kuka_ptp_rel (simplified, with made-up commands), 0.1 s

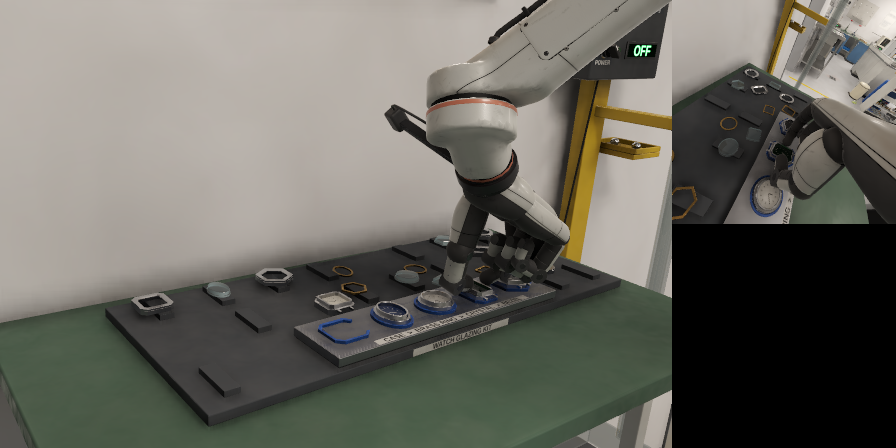R joints -53 32 102 -62 77 129, 501 343 32, 19 8 -98, 36 -93 -1, 9, tips 25 45 155, 25 87 157, 9 64 90, -14 60 80, -31 60 72. Torso joints 523. Base. Camera -233 758 370, 91 -28 -30, -28 -96 5

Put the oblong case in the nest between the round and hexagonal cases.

GRIP(10.7)
SET_thumb({thumb_x -0.4, thumb_y -1.1, thumb_z 0.0})
SET_index({index_x 0.1, index_y 1.5, index_z 0.0})
